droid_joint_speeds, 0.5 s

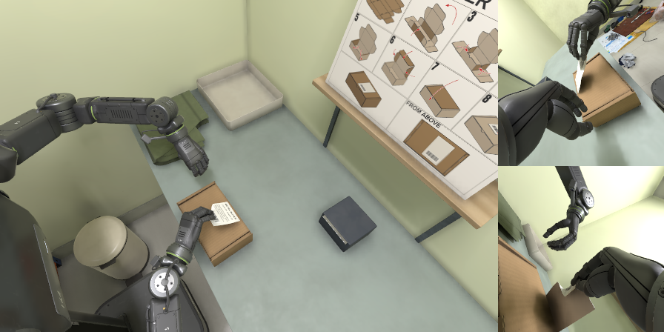R joints 10 34 -57 126 -44 -35 47, 435 5 949, 77 23 -59, 37 59 72, 0, tips 12 39 103, 19 38 104, 3 41 106, -11 42 101, -24 40 92. L joints 51 52 -58 102 93 -65 -43, 479 159 940, 0 -2 -100, -16 99 -2, 17, tips 13 -25 104, 18 -54 105, 3 -54 105, -11 -55 103, -23 -56 92. Torso joints 763. Base. Camera 376 -316 1650, 30 46 -84, 82 -57 -2

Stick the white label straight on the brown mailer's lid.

[-0.20, -0.05, 0.04, -0.06, -0.28, 0.08, 0.12, 1.00, 0.000, 0.002, -0.001, 0.002, 0.009, 0.006, 0.000, 0.002, 0.001, 0.000, 0.000, 0.000, 0.000, 0.000, 0.000, 0.07, -0.49, -0.16, -0.11, -0.33, 0.03, 0.31, 0.79, 0.000, 0.000, 0.000, 0.000, 0.000, 0.000, 0.000, 0.000, 0.000, 0.000, 0.000, 0.000, 0.000, 0.000, 0.000, 0.000, 0.000, 0.000, 0.000]
